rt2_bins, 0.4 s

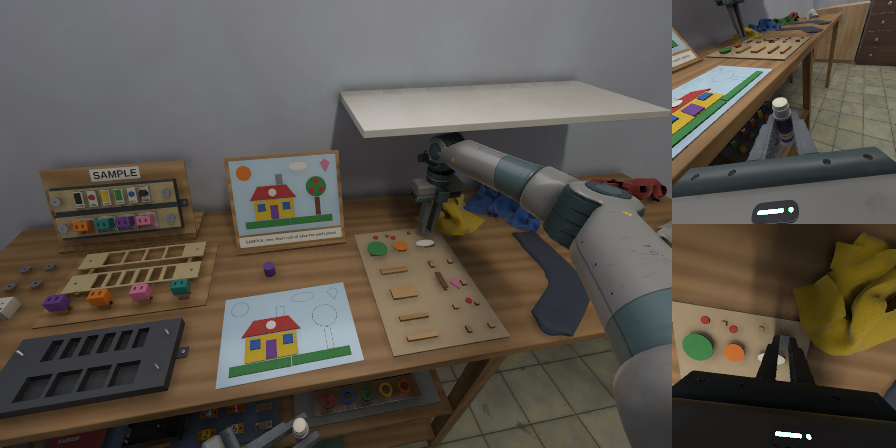R 747 -427 836, 0 0 -100, -2 -100 0, 17. L 321 1 775, 42 -80 -42, -88 -47 0, 27. Base. Head -12 39. Camera 140 -18 1405, 76 -16 -63, -21 -98 0

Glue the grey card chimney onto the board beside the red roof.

0 81 176 133 129 127 188 235 128 128 128 128 128 128 254 128 128 128 128 128
